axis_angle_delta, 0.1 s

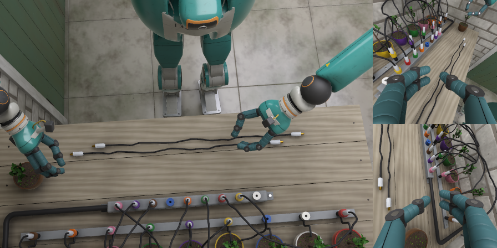R 507 -398 176, 57 43 -69, 79 -9 60, 16, tips 0 -17 145, 12 16 146, -12 16 146. L 469 85 176, 31 -73 -61, -87 -47 12, 17, tips 0 18 146, 12 -16 146, -12 -16 146. Base. Camera 707 -79 1221, -27 2 -96, 8 100 0

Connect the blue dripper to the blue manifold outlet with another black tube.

right position: -2.0 1.4 -0.2; rotation: -0.17 0.91 0.37 15.6; thumb: 0.0 -0.1 0.0; index: 0.0 0.1 0.0; middle: 0.0 0.0 0.0
left position: -0.6 3.7 -0.1; rotation: 0.76 0.06 -0.65 7.4; gripper: 1.7; thumb: 0.0 0.0 0.0; index: 0.0 0.0 0.0; middle: 0.0 0.0 0.0
